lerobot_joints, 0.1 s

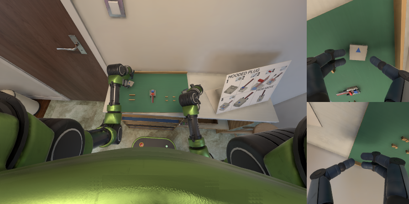R joints -13 -16 124 -49 -68 -94, 497 -221 92, 55 0 -84, -42 86 -28, 12, tips 0 -15 129, 12 14 130, -12 14 131. L joints 2 6 102 16 -71 156, 567 211 43, 2 -1 -100, 93 -36 2, 52, tips 0 35 133, 12 -34 134, -12 -34 134. Torso joints 599. Camera 91 4 800, 39 2 -92, 6 -100 0
{"right_j1.pos": -13.1, "right_j2.pos": -15.9, "right_j3.pos": 123.9, "right_j4.pos": -49.2, "right_j5.pos": -67.9, "right_j6.pos": -93.7, "right_grip.pos": 10, "right_thumb_x.pos": 0.0, "right_thumb_y.pos": -15.3, "right_thumb_z.pos": 129.4, "right_index_x.pos": 11.5, "right_index_y.pos": 14.4, "right_index_z.pos": 130.2, "right_middle_x.pos": -11.5, "right_middle_y.pos": 14.2, "right_middle_z.pos": 130.7, "left_j1.pos": 2.4, "left_j2.pos": 6.4, "left_j3.pos": 102.2, "left_j4.pos": 16.2, "left_j5.pos": -70.7, "left_j6.pos": 156.4, "left_grip.pos": 41, "left_thumb_x.pos": 0.0, "left_thumb_y.pos": 35.3, "left_thumb_z.pos": 132.8, "left_index_x.pos": 11.5, "left_index_y.pos": -34.0, "left_index_z.pos": 133.7, "left_middle_x.pos": -11.5, "left_middle_y.pos": -34.1, "left_middle_z.pos": 133.9, "t1.pos": 598.5}

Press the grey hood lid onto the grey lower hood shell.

{"right_j1.pos": -13.1, "right_j2.pos": -15.9, "right_j3.pos": 123.9, "right_j4.pos": -49.2, "right_j5.pos": -67.9, "right_j6.pos": -93.7, "right_grip.pos": 10, "right_thumb_x.pos": 0.0, "right_thumb_y.pos": -15.2, "right_thumb_z.pos": 129.5, "right_index_x.pos": 11.5, "right_index_y.pos": 13.9, "right_index_z.pos": 130.0, "right_middle_x.pos": -11.5, "right_middle_y.pos": 14.4, "right_middle_z.pos": 130.9, "left_j1.pos": 2.1, "left_j2.pos": 6.0, "left_j3.pos": 99.5, "left_j4.pos": 16.0, "left_j5.pos": -67.8, "left_j6.pos": 155.7, "left_grip.pos": 42, "left_thumb_x.pos": 0.0, "left_thumb_y.pos": 35.4, "left_thumb_z.pos": 132.8, "left_index_x.pos": 11.5, "left_index_y.pos": -34.1, "left_index_z.pos": 133.8, "left_middle_x.pos": -11.5, "left_middle_y.pos": -33.9, "left_middle_z.pos": 134.0, "t1.pos": 598.5}
